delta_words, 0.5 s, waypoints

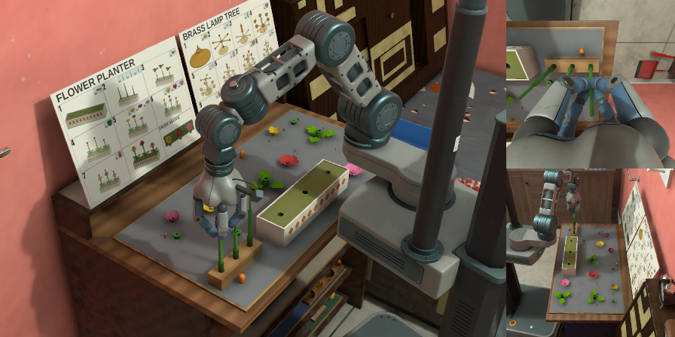R -63 922 1106, 0 100 0, -99 0 -15, 4, tips 0 -9 158, 11 0 158, 0 14 158, -13 0 158. Camera 1089, 0 57 82, 100 -1 0

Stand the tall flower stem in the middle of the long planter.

R left 1 up 57 away 12 close 4t500506497i493500497m499491496r509500496
